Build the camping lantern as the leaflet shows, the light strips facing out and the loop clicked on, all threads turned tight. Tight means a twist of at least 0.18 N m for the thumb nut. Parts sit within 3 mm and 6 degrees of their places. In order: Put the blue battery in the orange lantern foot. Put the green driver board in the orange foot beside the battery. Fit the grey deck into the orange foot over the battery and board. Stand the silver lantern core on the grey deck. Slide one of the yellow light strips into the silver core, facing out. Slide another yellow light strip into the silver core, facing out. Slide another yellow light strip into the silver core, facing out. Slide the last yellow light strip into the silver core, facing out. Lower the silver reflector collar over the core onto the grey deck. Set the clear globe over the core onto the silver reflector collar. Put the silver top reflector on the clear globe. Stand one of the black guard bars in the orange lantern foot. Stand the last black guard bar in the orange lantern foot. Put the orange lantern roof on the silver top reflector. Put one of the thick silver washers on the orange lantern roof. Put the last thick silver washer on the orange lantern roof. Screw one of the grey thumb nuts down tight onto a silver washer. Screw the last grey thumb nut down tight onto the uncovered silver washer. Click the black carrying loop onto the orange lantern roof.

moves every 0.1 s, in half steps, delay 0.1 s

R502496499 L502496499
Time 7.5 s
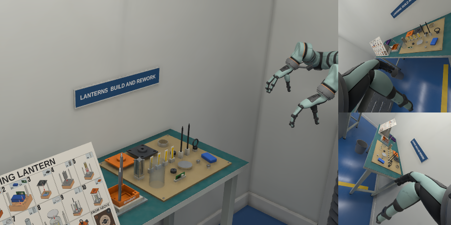C523 R635676753500600500403500476081t513490603i518589604m503590605e696657817 L631664636500600500597500524081t513510603i518411604m503410605e694660594

L502490499
L504482499
L504476499
L502474499
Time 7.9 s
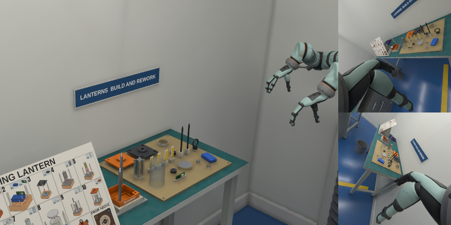C523 R634676753500600500403500476081t513490603i518589604m503590605e696657817 L631661636500600500597500524081t513510603i518411604m503410605e693657593

L502482499
L502490499
hold
hold
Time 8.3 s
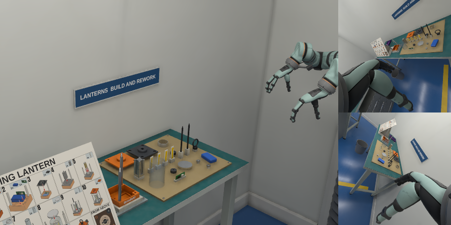C523 R634676753500600500403500476081t513490603i518589604m503590605e696657817 L631659636500600500597500524081t513510603i518411604m503410605e692655593

hold
L504498499
hold
B502502499
B504505496
B507509494
B510513492
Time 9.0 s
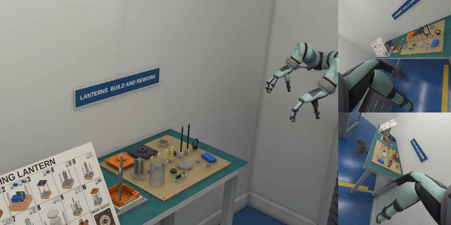C523 R634676752500600500403500476081t513490603i518589604m503590605e696657816 L630659636500600500597500524081t513510603i518411604m503410605e691655592

B513516490
B516520487
B519523485
B522526483
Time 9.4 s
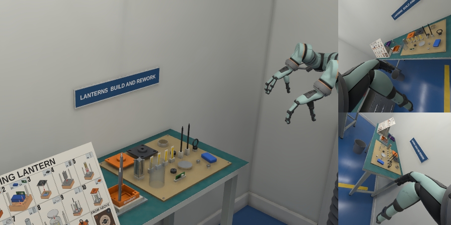C523 R632675747500600500402500480081t513490603i518589604m503590605e695657806 L623659631500600500598500520081t513510603i518411604m503410605e682655583

B524529481
B527532479
B529534477
B531537475
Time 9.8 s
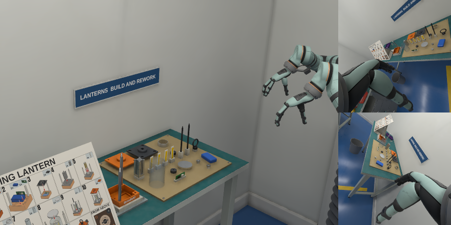C523 R628676739500600500401500485081t513490603i518589604m503590605e695657797 L614659624500600500599500515081t513510603i518411604m503410605e671655575

B534540473
B536543472
B538545471
B540546469
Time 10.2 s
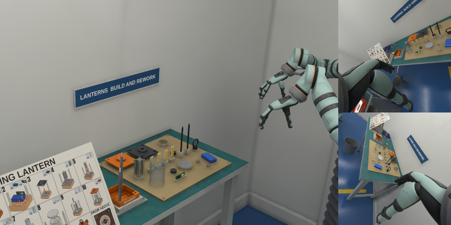C523 R621676727500600500400500494081t513490603i518589604m503590605e692657776 L596659613500600500600500506081t513510603i518411604m503410605e645655557

B541548468
B542550467
B544552465
B545553464
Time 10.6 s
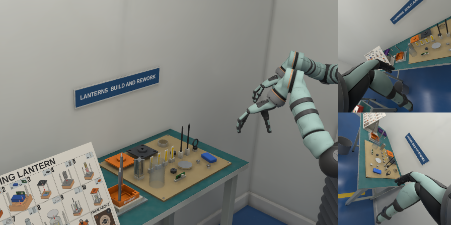C523 R612676714500600500400500504081t513490603i518589604m503590605e688657755 L575659604500600500600500496081t513510603i518411604m503410605e618655543

B546554464
B547554464
B548555464
B548556463
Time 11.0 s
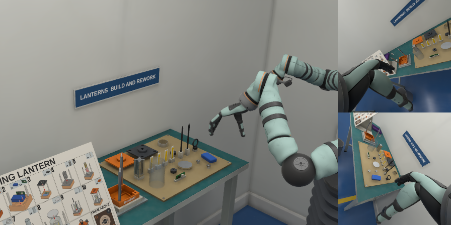C523 R600675701500600500401500516081t513490603i518589604m503590605e680657733 L551659595500600500599500485081t513510603i518411604m503410605e586655530

B548556462
B548555463
B548555463
B547555463
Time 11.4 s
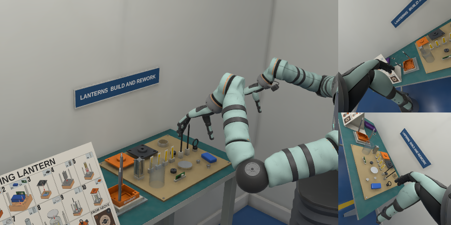C523 R586675689500600500404500527081t513490603i518589604m503590605e669657712 L525659590500600500596500473081t513510603i518411604m503410605e553655521

B547555463
B546554464
B545553465
B544551466
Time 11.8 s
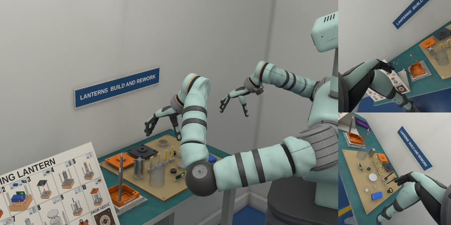C523 R571675679500600500407500538081t513490603i518589604m503590605e657657693 L500659587500600500593500463081t513510603i518411604m503410605e520655516

B543550467
B541548468
B539546469
B538544470
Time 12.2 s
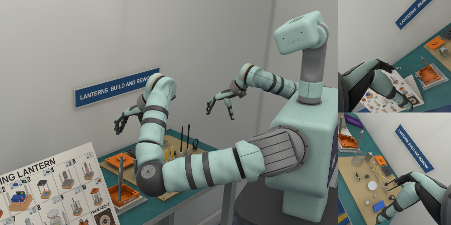C523 R557675671500600500412500547081t513490603i518589604m503590605e644657677 L476659588500600500588500453081t513510603i518411604m503410605e490655514

B536543472
B534540474
B531537476
B529534477
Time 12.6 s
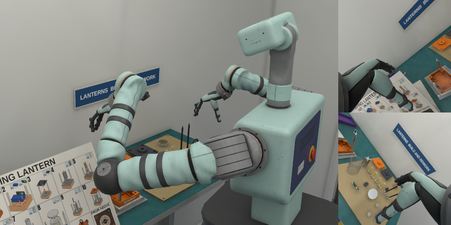C523 R544675666500600500416500554081t513490603i518589604m503590605e632657664 L457659589500600500584500446081t513510603i518411604m503410605e465655515

B526532479
B524529481
B521526483
B518522485
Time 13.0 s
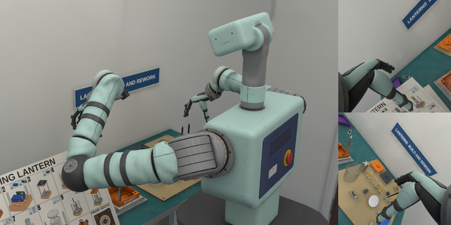C523 R535675663500600500420500559081t513490603i518589604m503590605e623657656 L443659592500600500581500441081t513510603i518411604m503410605e447655517

B516519487
B513516490
B510512492
B507509494
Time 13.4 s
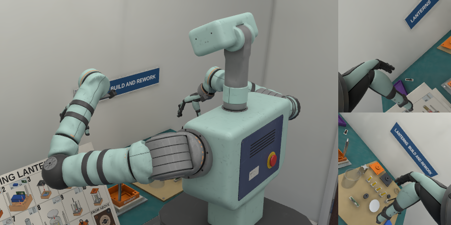C523 R530675662500600500422500562081t513490603i518589604m503590605e618657652 L435659594500600500578500438081t513510603i518411604m503410605e438655519

B505505496
hold
hold
hold
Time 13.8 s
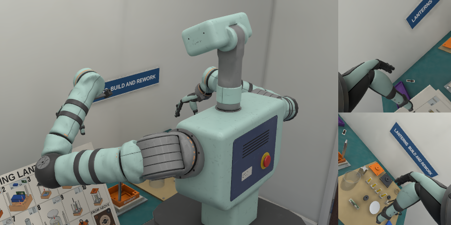C523 R529675661500600500422500563081t513490603i518589604m503590605e617657651 L433659595500600500578500437081t513510603i518411604m503410605e436655519

hold
hold
hold
R500498497e502490503 L499496496
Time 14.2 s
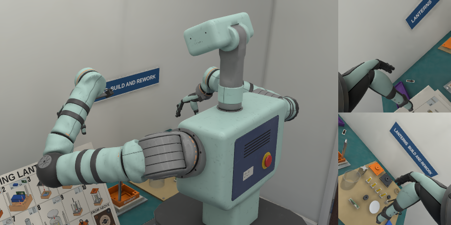C523 R529675662500600500422500563081t513490603i518589604m503590605e617657651 L434659595500600500578500437081t513510603i518411604m503410605e436655519

R500504497e511472507
R500512497e513462510 Le494500505
R502518499e512466509 Le489500506
R502522499e511474507 L500494497e487500506
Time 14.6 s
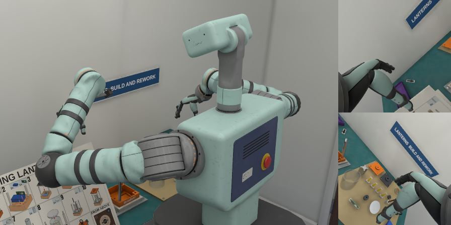C523 R529678662500600500422500563081t513490603i518589604m503590605e620650653 L434659595500600500578500437081t513510603i518411604m503410605e434655520

R500526497e508480507 Le483500508
R500530497e505486506 Le482498506
R500534497e501492504 Le479498506
R500536497500500500500e501496504 Le481496508
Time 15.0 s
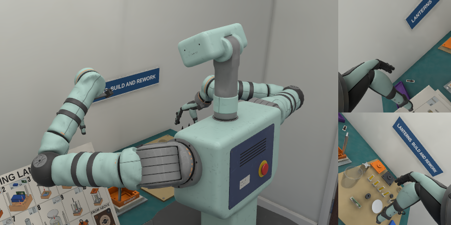C523 R529685662500600500422500563081t513490603i518589604m503590605e621647653 L434659595500600500578500437081t513510603i518411604m503410605e430655521

R502538496e500504503 Le482496506
R500534497e498508501 Le484496505
R500534497e498514501 L502496496e484498505
R502532496e498524501 Le485500507
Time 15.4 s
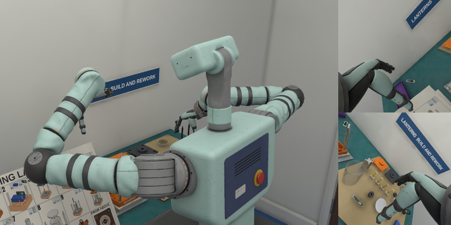C523 R529693662501600500422501563081t513490603i518589604m503590605e621648654 L434659595500600500578500437081t513510603i518411604m503410605e427654522

R502528496e498528501 L500496497e487500506
R502522499e498526501 Le491500505
R503516498e498522501 L500498497e492502503
R503510495e500514500 Le495504504
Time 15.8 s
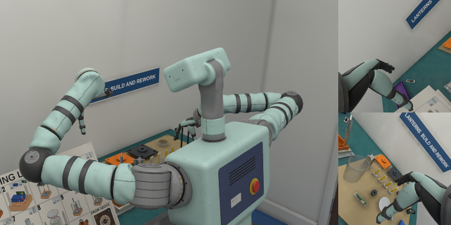C523 R528701662500600500422501563081t513490603i518589604m503590605e621655654 L434659595500600500578500437081t513510603i518411604m503410605e424653523

R502506496 L502500496
hold
hold
hold
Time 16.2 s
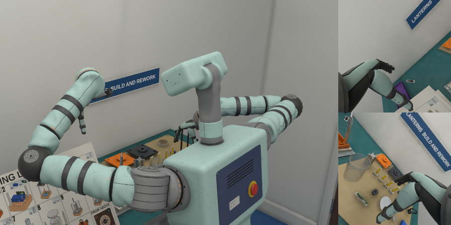C523 R529702662500600500422501563081t513490603i518589604m503590605e621656654 L434659595500600500578500437081t513510603i518411604m503410605e424653523

hold
E496503
E476517
R502496496 E447539
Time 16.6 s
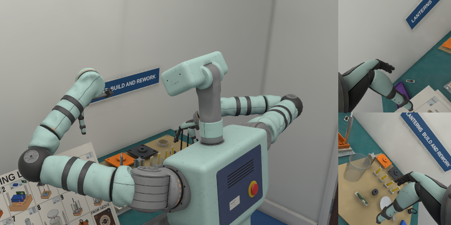C523 R529703662500600500422501563081t513490603i518589604m503590605e621656654 L434659595500600500578500437081t513510603i518411604m503410605e424653523

E418559
E405568
E413562
E441543
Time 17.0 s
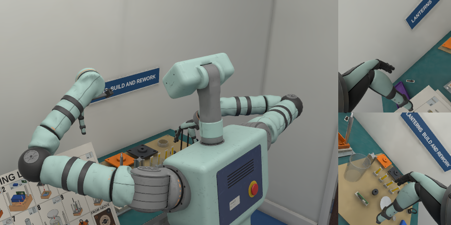C523 R529702661500600500422501563081t513490603i518589604m503590605e621656654 L434659595500600500578500437081t513510603i518411604m503410605e424654523

hold
hold
hold
hold
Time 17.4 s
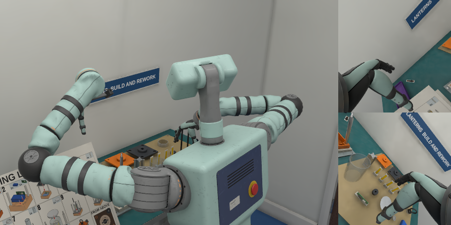C523 R529702661500600500422501563081t513490603i518589604m503590605e621656654 L434659595500600500578500437081t513510603i518411604m503410605e424654523

hold
hold
hold
hold
Ri501500500
Ri502500500m501500500
Rm502500500
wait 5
R498496499501500503500
R490492502501498507500
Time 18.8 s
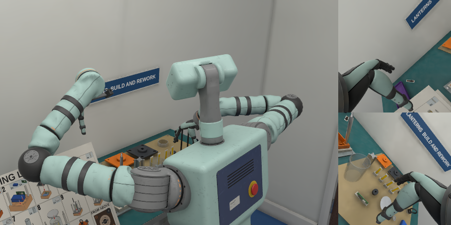C523 R528702662500600500422500563081t513490603i520589604m505590605e621657654 L434659595500600500578500437081t513510603i518411604m503410605e424654523

R477486508503496512500
R461478514506494522500e491500507
R449468517509492530500e490506509
R437458519512488538500e489510510
